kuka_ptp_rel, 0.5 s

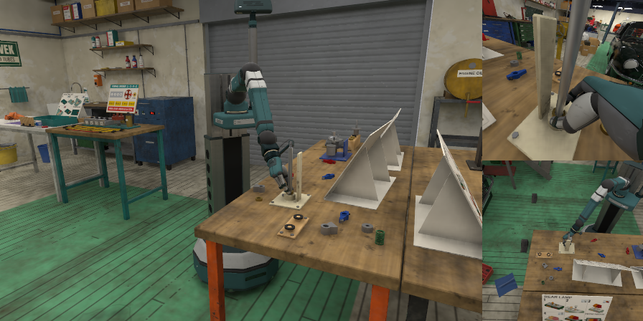R joints 11 65 80 -12 46, 775 -105 45, 38 37 -85, 69 -72 0, 12, tips 16 27 124, 15 65 126, 7 45 63. Torso joints 686. Base. Camera 1736 -743 471, -88 40 -26, 42 91 -2

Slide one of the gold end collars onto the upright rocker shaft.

PTP_REL {A1 -0.01, A2 0.03, A3 0.02, A4 -0.06, A5 0.01}
GRIP(19.7)
SET_thumb({thumb_x -1.1, thumb_y -14.1, thumb_z 2.3})
SET_index({index_x -1.2, index_y 14.1, index_z 2.4})
